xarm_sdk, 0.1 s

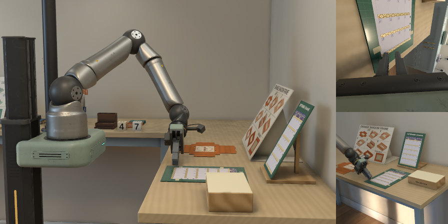R 429 -30 831, -1 -79 -61, 0 -61 79, 13. Camera 545 -1537 1178, -9 99 -12, 100 9 0
arm.set_servo_cartesian([429.3, -30.5, 831.1, 127.6, 0.3, -0.4])
arm.set_gripper_position(100)

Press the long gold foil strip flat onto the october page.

arm.set_servo_cartesian([429.3, -39.4, 823.4, 126.3, 0.2, -0.4])
